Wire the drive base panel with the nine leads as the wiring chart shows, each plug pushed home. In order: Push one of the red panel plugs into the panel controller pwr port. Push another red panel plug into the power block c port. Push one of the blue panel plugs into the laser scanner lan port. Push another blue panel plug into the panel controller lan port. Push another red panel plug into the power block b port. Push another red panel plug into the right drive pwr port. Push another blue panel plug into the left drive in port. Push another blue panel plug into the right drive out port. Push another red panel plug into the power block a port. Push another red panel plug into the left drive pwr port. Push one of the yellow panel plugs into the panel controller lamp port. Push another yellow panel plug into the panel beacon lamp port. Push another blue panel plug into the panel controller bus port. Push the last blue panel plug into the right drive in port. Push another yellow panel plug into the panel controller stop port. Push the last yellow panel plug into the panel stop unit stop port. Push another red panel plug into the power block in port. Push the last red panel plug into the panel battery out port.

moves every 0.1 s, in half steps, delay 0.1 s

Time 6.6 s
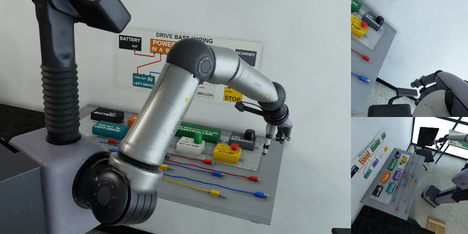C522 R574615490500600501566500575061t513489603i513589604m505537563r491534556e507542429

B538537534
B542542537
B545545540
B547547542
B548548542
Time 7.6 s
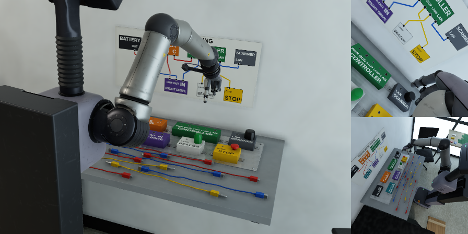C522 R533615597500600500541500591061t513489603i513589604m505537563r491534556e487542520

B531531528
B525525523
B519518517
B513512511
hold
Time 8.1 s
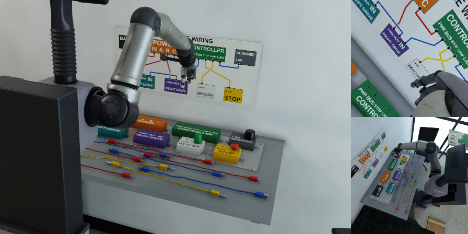C522 R516615623500600500533500594061t513489603i513589604m505537563r491534556e478542540

hold
hold
hold
hold
hold
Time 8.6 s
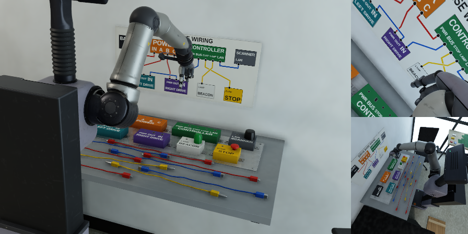C522 R515615625500600500532500595061t513489603i513589604m505537563r491534556e477542542

hold
hold
hold
R498502501
R501512502504496499500
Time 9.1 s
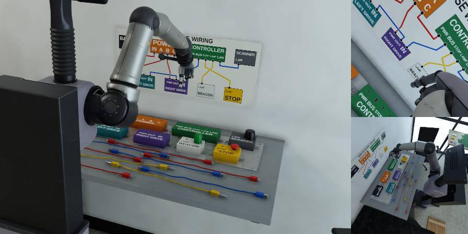C522 R515615625500600500532500595061t513489603i513589604m505537563r491534556e477542542

R505528502508492497500
R510546503513488494500
R513562502516484490500e559518494
R516576499520484485500e574526489
R518588492521486480500
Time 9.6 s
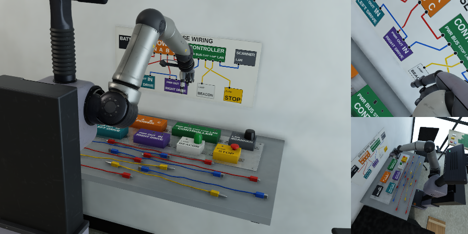C522 R516621626502600506527494596061t513489603i513589604m505537562r491534556e483544541

R521594482521488474500e600546478
R523596469518494466500e608556471
R526594453512500460500e611566461
R526590436501506455500e610574456
R527582419492512452500e603580449
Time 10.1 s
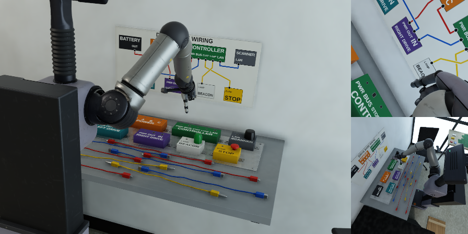C522 R522640623519596519517477596061t513489603i513589604m505537562r491534556e503553537

R523572403481516452500e594584442
R521560391473518452500e583586440
R518550381463518456500e571586437
R514538381459516461500e559580437
R511526386457514466500e545570442
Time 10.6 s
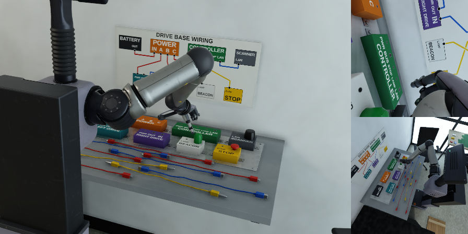C522 R528654604550587505520483597060t513489603i513589604m505537562r491534556e521569526

R507518398459512474500e533556448
R503510416464510481500e524544458
R499506437472506486500e517536469
R499502460480504492500e509520482
R499500479490502495500e505512490
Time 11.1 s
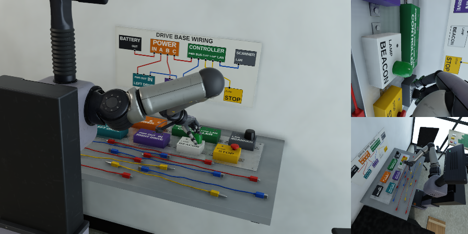C522 R530658584564575480526504597060t513489603i513589604m505537562r491534556e528580516

hold
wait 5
R496498501
hold
hold
hold
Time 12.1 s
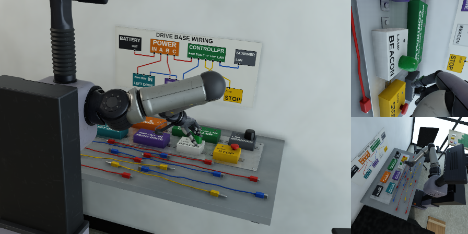C522 R530658581565572476527508596060t513489603i513589604m505537562r491534556e529582515

R498508501t500502501i500498501
R497520499t500511501i500490501
R497538499t500512501i500489501
R498552501t500511501i500488501
R498554501i500488500
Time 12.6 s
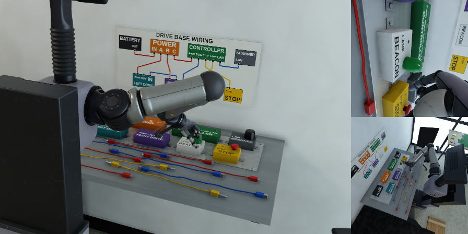C522 R530661581565572476527508596045t513499606i513578605m505537562r491534556e529582517

R498544501t500505499i500488500
R496528499t500508499i500489499
Rt500509500i500490500
Rt500509500i500495500
Rt500510500i500496500
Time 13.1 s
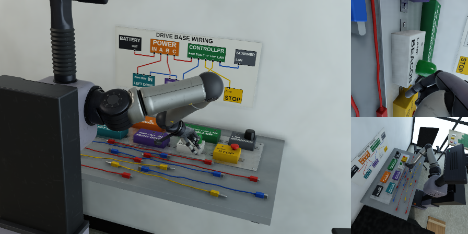C522 R530669581565572476527508596026t513510605i513562605m505537562r491534556e528585522

Rt500503499i500496499
Rt501515497i502482496m500500498r500500498
Rt500502500i499500500m499500500r501500500
R500498500t501515497i501489497m500500499r500500499
R502498499t499497501i498509502m500500501r500500501
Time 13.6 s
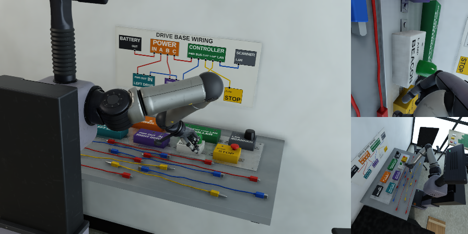C522 R530669581565572476527508596010t513522604i514553604m505537562r492534555e528585522

R504498501499500498500i499506501
R506498500
R506496498
R504496499
hold
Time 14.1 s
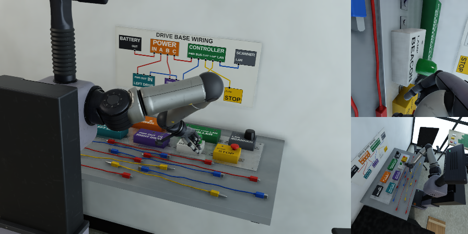C522 R531668581565572476527508596015t512520604i513559605m505537562r492534555e528585522

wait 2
R506506498t500501500
R514516493t501507499i501494499m500500499
R528530488499502498500t500502500i500498500m500499500
R537540485t501508498i501492498m500500499r500500499e508526487
R537544485t500499500i500502500m500500501r500501500e507528491
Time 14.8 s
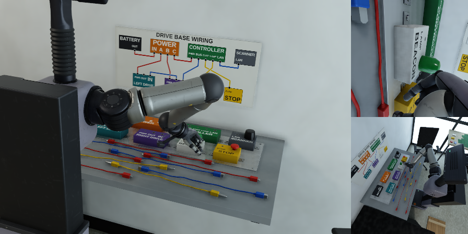C522 R533670580566572476527508596010t513523604i513555605m505537562r492534555e529586521

R531540487t500498501i500502501r500500501
R522532490502500499500r500500501
R513522495
Rt500499500
hold
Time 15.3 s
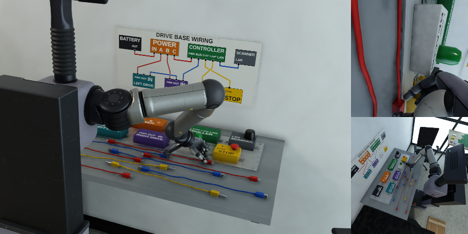C522 R539678578566571476528507596012t513522605i513556605m505536563r492534556e530590520

Ri500501500
Rt500505500i500496500
hold
Rt500505500
Rt500505500i501495500
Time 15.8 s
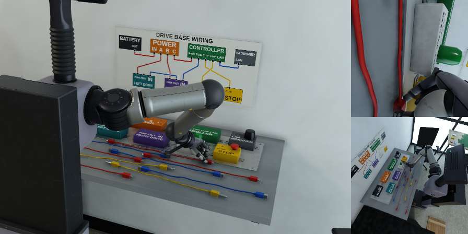C522 R540678578566571477527506596007t513525605i512555605m505536563r492534556e530590520

Rt500505500i501494500
Rt500505500i501494500
Rt500504498i501494498
Rt501513495i503485494m500500498r500500498
R501506496t502522490i504476489m500500497
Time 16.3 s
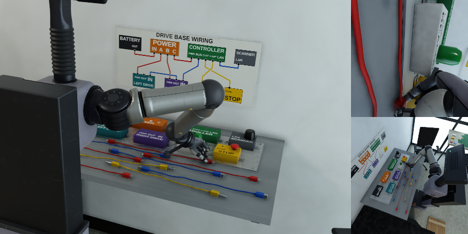C522 R540678578566571477527506596003t513529605i513553606m505537563r492534556e530590520

Rt503524489i505474488r500500497
Rm500500497
Rt503522490m500500497r500500498
Rr500500498
Rm500500497r500500498
